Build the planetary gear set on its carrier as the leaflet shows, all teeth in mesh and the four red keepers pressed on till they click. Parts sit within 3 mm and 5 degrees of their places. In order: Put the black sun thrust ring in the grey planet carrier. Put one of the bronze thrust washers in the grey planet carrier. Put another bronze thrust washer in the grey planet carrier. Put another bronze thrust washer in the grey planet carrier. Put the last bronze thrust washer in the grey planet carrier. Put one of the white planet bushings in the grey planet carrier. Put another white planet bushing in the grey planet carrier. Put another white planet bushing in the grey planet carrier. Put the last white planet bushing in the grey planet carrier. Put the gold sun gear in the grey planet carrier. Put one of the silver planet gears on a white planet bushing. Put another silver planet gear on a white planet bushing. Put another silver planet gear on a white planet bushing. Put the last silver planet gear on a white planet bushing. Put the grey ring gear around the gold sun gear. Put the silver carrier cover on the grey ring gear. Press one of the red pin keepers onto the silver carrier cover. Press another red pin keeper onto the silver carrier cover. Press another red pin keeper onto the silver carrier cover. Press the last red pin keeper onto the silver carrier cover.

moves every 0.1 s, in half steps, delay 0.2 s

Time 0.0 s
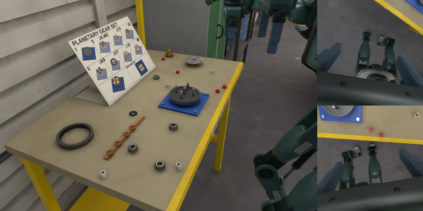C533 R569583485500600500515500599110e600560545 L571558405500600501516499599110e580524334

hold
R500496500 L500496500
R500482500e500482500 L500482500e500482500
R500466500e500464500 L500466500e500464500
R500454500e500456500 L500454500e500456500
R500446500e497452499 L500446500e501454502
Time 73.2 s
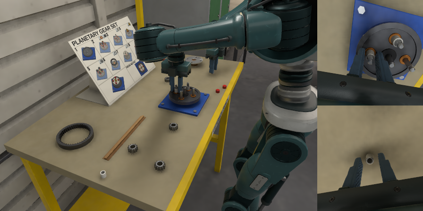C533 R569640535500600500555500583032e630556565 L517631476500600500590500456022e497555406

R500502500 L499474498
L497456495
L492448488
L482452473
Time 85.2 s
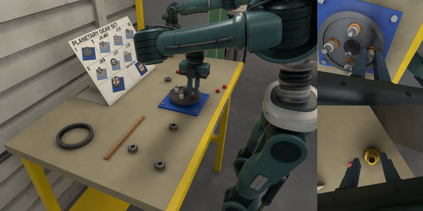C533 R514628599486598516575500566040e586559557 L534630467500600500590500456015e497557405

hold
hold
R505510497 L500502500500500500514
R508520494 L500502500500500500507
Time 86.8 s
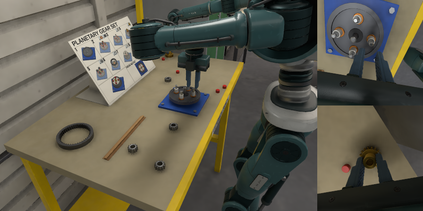C533 R515636598486598516575500566024e586562556 L531619461500600500590500456028e495550397

L464512413
R500498500 L462516409
R499488498 L461518403
R501474493 L462516405
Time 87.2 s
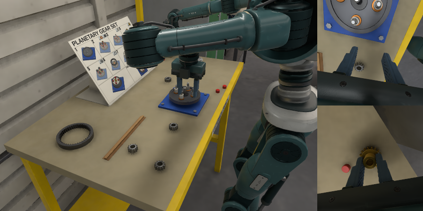C533 R515636598486598516575500566024e586562556 L524620442500600500590500456049e495548375

R503462474 L462516405
R504458449 L463516407
R505464424 L462516405
R507474410500502500500 L463516407
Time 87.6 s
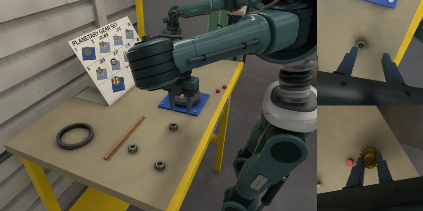C533 R515630592486598516575500566024e592559559 L515624421500600500590500456049e503547350

R509482400498504501500 L461518406
R510484397498504501500 L461518406
R508486398499504498500 L463516407
R507486396499504498500 L463516411
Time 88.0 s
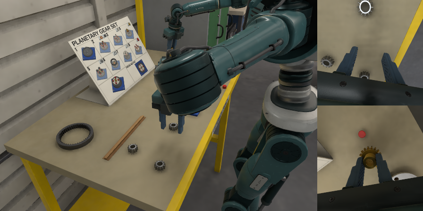C533 R517625572486598516576500565024e598557562 L507628401500600500590500456049e517545331

R507484396498504501500 L466516421
R508484398500504500500 L473516435
R507486396499504498500 L482516455
R507486396500504500500 L489518472
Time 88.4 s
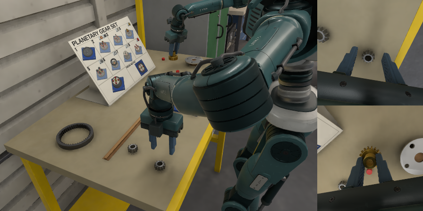C533 R519622549487598517578500562024e597558562 L500631384500600500590500456049e529544322

R508486398500504500500 L495514489
R509486395498504501500 L498508496
R509484395497504499500
R508484398499504498500
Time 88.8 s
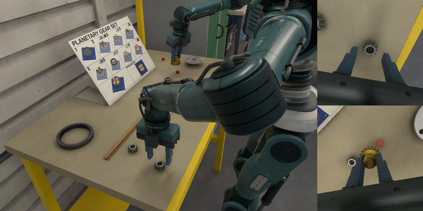C533 R521619527487598517580500560024e590559559 L498634380500600500590500456049e530544321

R508484398500504500500
R509486395500504500500
R508486398500504500500
R508486398500504500500
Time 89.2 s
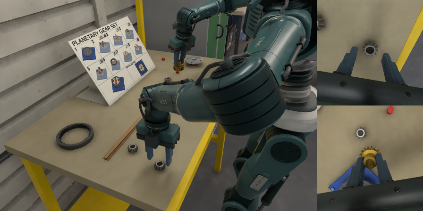C533 R523616504488598517582500557024e579562551 L498634380499600500590500456049e530544321

R509486400500504500500
R509488400e439492443
R509496413498502501500e446478449
R506504430
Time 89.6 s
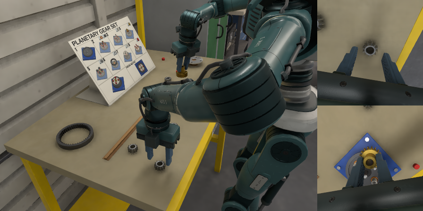C533 R525613483489598518584500555024e565562539 L498634380499600500590500456049e530544321

R504516454
R502522477
R500518491500500500500
R499510498
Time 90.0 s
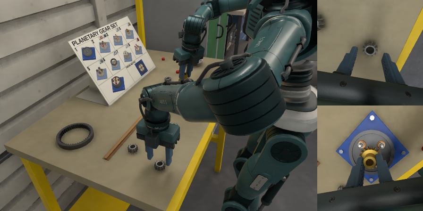C533 R526616472489598517584500554024e559562532 L498634380499600500590500456049e530544321

hold
hold
hold
hold
R502502499
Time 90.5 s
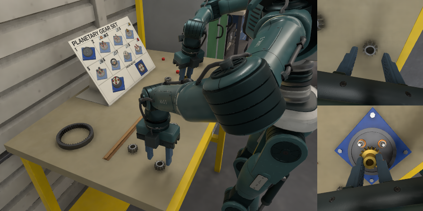C533 R526617472489598517584500554024e559563532 L498634380499600500590500456049e530544321

R502506499
R502508499
R500508500
R500508500
R500508500
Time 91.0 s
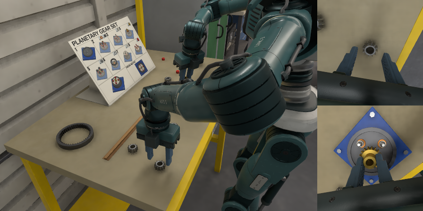C533 R526619472489598517584500554024e560564531 L498634380499600500590500456049e530544321

R500510500
R500510500
R500508500
R500508500
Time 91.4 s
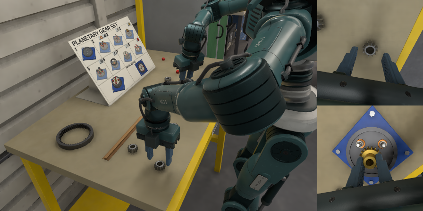C533 R526621471489598517584500554024e560565531 L498634380499600500590500456049e530544321

R500508500
R500508500
R500508500
R500510500
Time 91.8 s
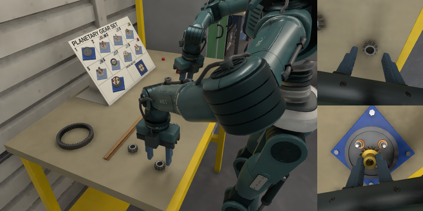C533 R526623471489598517584500554024e560566531 L498634380499600500590500456049e530544321

R501510502
R501508502
R500508500
hold
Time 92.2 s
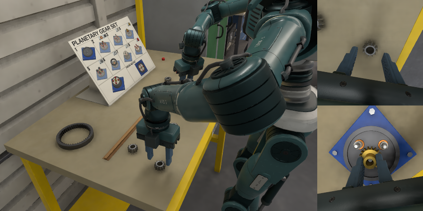C533 R526626471489598517584500554024e561567531 L498634380499600500590500456049e530544321

hold
R500498500
hold
hold
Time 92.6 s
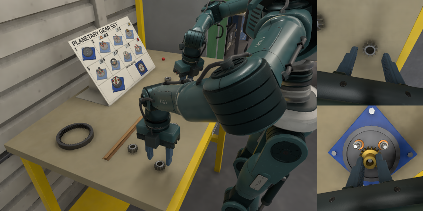C533 R526626471489598518584500554024e560567531 L498634380499600500590500456049e530544321

hold
R500500500500500500515 L500506500500486500500
R500500500500500500506 L500510500500472500500
L500512500499468498500
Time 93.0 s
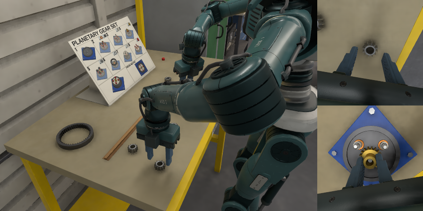C533 R526626471488598517584500554029e561567531 L498635380499600500592500460049e530544321

L500512500500470500500
L500516500500482500500
L502520499
R500492500 L500518500
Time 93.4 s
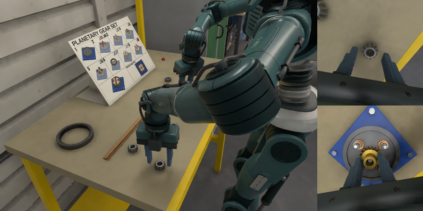C533 R526626471489598517584500554030e561567531 L498638380500600500598500479049e528545322

R499482503 L500512500500500500473
R498464505 L500506500
R495450509
R488456521497502499500
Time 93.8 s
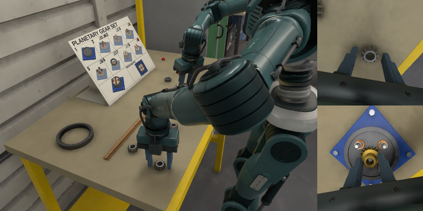C533 R526622472489598517584500554030e560565532 L498641380500600500598500479038e527546323

R480474537496506497520
R470494553494508496500
R463510565491508495500
R457520577491510495500
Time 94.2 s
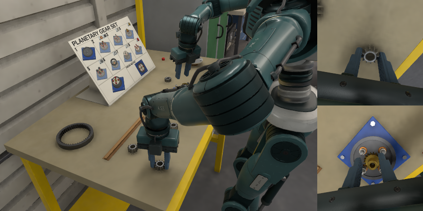C533 R522616479491598515586500551042e563561537 L498641380500600500598500479032e527546323

R457526581494510496500
R455530582494510496500 L502490504
R454530583492510497500 L504480513
R455530582492510497500 L512472539
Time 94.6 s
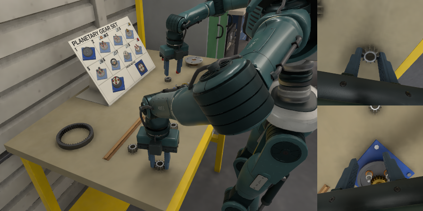C533 R512621497495599510590500544050e568561543 L499640380500600500598500479032e527546323

R455528582492510497500 L519468566500502500500
R456528579492510497500 L526470585500504500500
R457528577492510497500 L530474594500506500500e440508554
R463526565495508498500 L530474597500508500500e434506566
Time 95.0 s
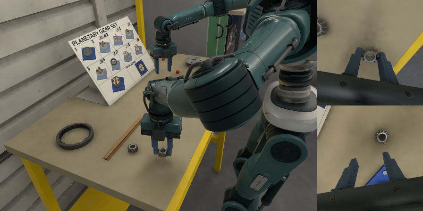C533 R503627514498600504593500537050e570562544 L503633393500600500597500478032e521547328

R470524553497506499500 L530474597500508500500e436508574
R479522535 L531474596502508499500e441508580
R487520520 L531476596502508499500
R495516509500500500500 L531474600500508500500
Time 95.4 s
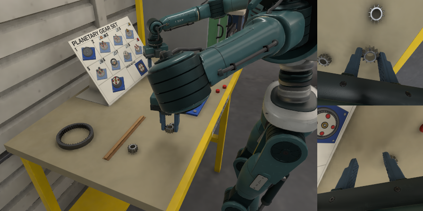C533 R496633526500600500594500533050e567564541 L509628414500600500596500472032e507548343

R499508503 L530476599500508500500
L530474599500508500500
L530474597500508500500e470496608
R500500500 L530474599502508499500e479494608
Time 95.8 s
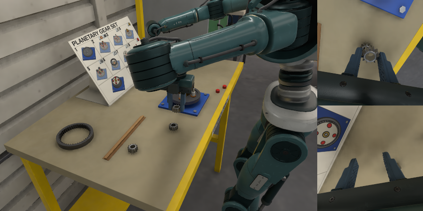C533 R495635527500600500594500533050e567565540 L516622436500600499594500466032e497550366

L530474599502508499500e489494610
L530476599500508500500
L530476599501506502500
L529480591502506499500
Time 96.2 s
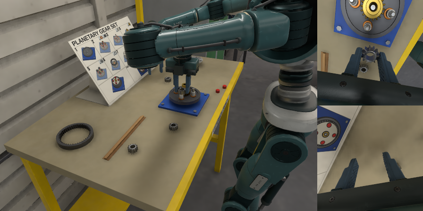C533 R495635527500600500594500533050e567565540 L522617458500600499592500461032e494549390

L525486583502506499500
L523504569500506500500
L516520550
L508530530503502501500
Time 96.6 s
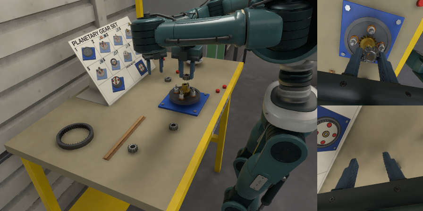C533 R495635527500600500594500533050e567565540 L528615476500600499590499457032e497549408

L503530512
L501522502
L500512500
hold
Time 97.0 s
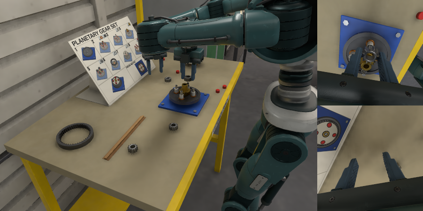C533 R495635527500600500594500533050e567565540 L529620480500600500590500456032e499553412

hold
L500500500
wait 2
L500502500
L500506500500498500500
L500508500
L500510500
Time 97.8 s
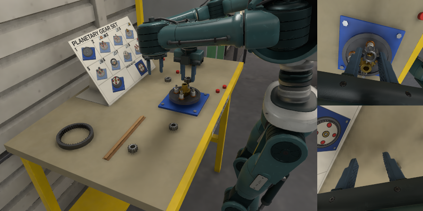C533 R495635527500600500594500533050e567565540 L530621480500600500590500456032e499554412

L500510500
L500510500
L500510500
L500510500e501500502
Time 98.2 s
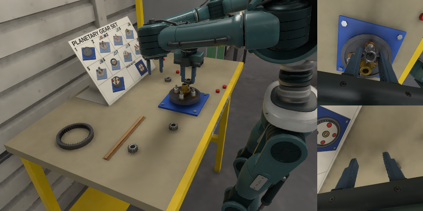C533 R495635527500600500594500533050e567565540 L530624480500600500590500457032e499555412

L500512500e501500502
L500512500e502502504
L500510500
L500510500
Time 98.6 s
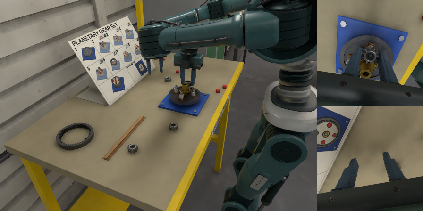C533 R495635527500600500594500533050e567565540 L529626480500600500590500457032e499555413

L500510500
L500510500
L500510500
L500512500
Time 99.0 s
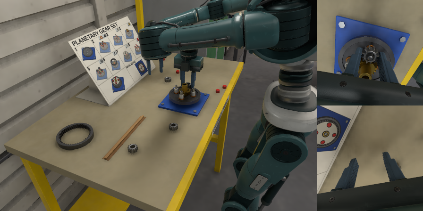C533 R495635527500600500594500533050e567565540 L529628480500600500590500457032e500557413

L501510502
L501506502
L500504500
hold
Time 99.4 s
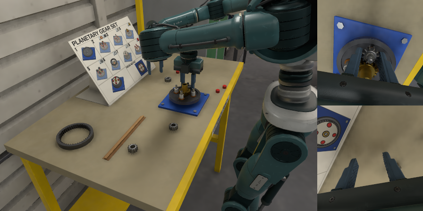C533 R495635527500600500594500533050e567565540 L529630480500600500590500457032e500558413

hold
L500500500
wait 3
L500500500500500500514
L500500500500500500507
hold
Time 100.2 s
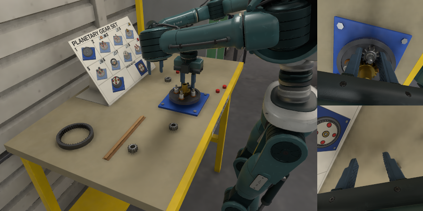C533 R495635527500600500594500533050e567565540 L529630480500600500590500457032e500558413

hold
L500496500
L500486500
L500470500
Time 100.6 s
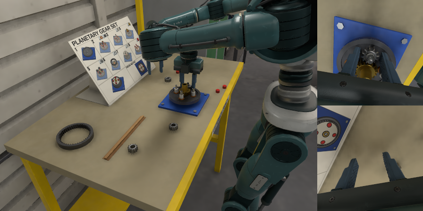C533 R495635527500600500594500533050e567565540 L530630480500600500590500457039e500558413

L499450498
L496440491
L492446475
L485466456499500498510
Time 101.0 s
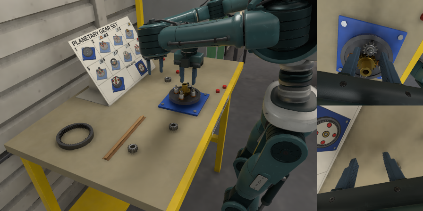C533 R495635527500600500594500533050e567565540 L529620479500600500590500457039e498553411

L477490440
L473510426
L470524412e487496415
L468532407e493498408
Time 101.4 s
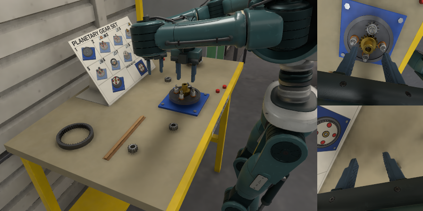C533 R495635527500600500594500533050e567565540 L525617467500600500590500457049e495551398

L467534405
L468534407
L469534408
L469532413
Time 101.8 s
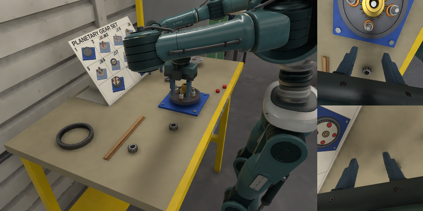C533 R495635527500600500594500533050e567565540 L518624446501600500590500457049e495551377

L473530422
L479528439
L485526461
L491520478
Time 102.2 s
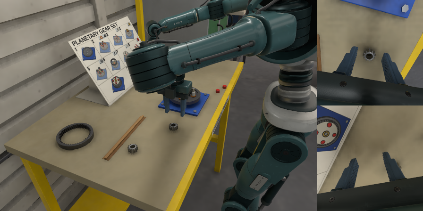C533 R495635527500600500594500533050e567565540 L512631429500600500590500457049e499552359

L497514490
L499508498
hold
hold
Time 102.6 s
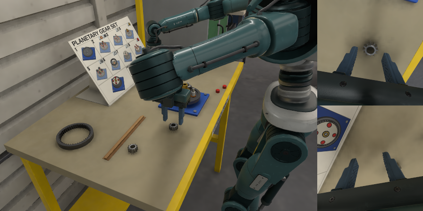C533 R495635527500600500594500533050e567565540 L511634426500600500590500457049e500553357

hold
L502510499500508500500
L503518496500514500500
L501522497500510500500e497500508
L500522500e497502508
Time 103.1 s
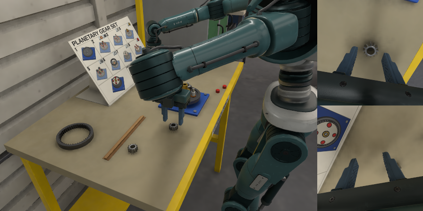C533 R495635527500600500594500533050e567565540 L511636426500600500588500453049e500554357

L498518501
L502514499
L500506500
hold
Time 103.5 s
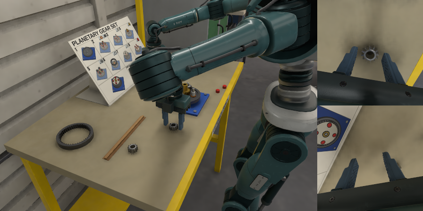C533 R495635527500600500594500533050e567565540 L511640426500600500587500451049e500555358

hold
L500500500500500500473
hold
hold
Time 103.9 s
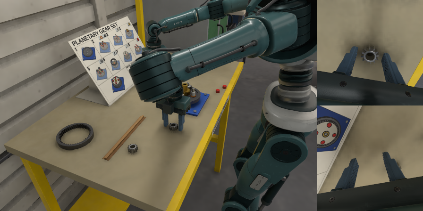C533 R495635527500600500594500533050e567565540 L511641426500600500587500451047e500555358

hold
hold
hold
L500498500
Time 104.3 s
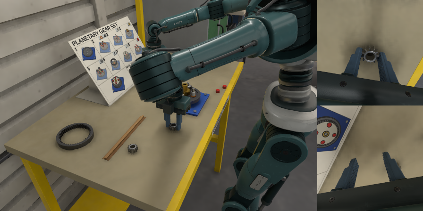C533 R495635527500600500594500533050e567565540 L511641426500600500587500451032e500555358

L502488504
L504476513
L510462535500498500500
L516450561
L521446579500496500500
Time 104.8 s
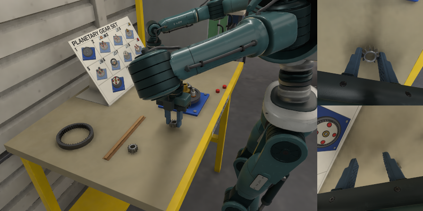C533 R495635527500600500594500533050e567565540 L512636430500600500587500451032e499554361

L523446587500494500500
L525448588500496500500
L524450586500496500500e489482592
L522462576500496500500e494482579
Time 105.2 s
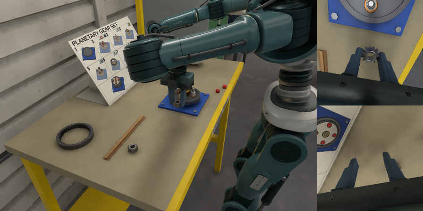C533 R495635527500600500594500533050e567565540 L517624448500600500589500454032e495552378

L518476565
L512496543500498500500
L507512523
L503516510
